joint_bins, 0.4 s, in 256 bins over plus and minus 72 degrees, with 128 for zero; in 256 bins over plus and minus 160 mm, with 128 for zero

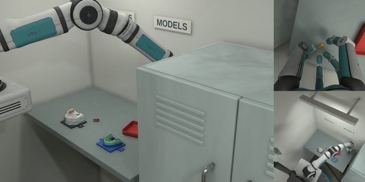R joints 24 68 63 0 49 -82, 677 -279 38, 0 0 -100, 53 85 0, 24, tips 0 -20 146, 43 -14 146, 12 16 146, -11 16 146, -43 -14 147. Torso joints 809. Base. Camera -332 -1017 695, 68 63 -37, 67 -74 -2

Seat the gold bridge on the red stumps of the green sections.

128 130 131 128 124 128 38 128 128 128 128 128 128 128 128 128 128 128 128 128 128 128 128 128 128 128
